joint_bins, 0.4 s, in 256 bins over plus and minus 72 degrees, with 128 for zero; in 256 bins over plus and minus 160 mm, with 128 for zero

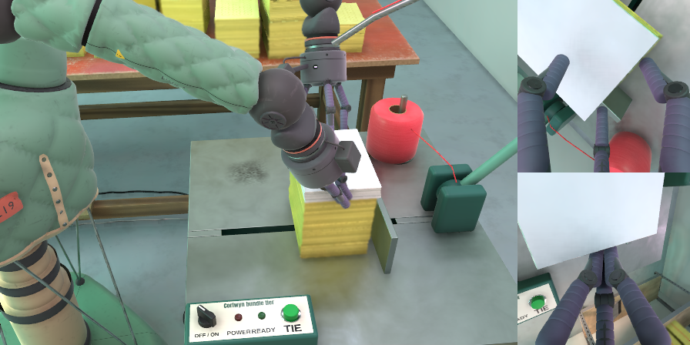R joints -31 71 13 46 0 36 44, 649 298 157, 21 45 -87, 20 85 49, 3. L joints 37 26 11 93 26 36 45, 529 422 165, 36 -36 -86, -92 -31 -26, 78. Torso joints 222. Camera 954 -261 705, -51 59 -62, 76 65 -1

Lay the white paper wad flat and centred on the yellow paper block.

131 127 126 127 130 132 123 35 131 125 128 130 128 131 126 208 128
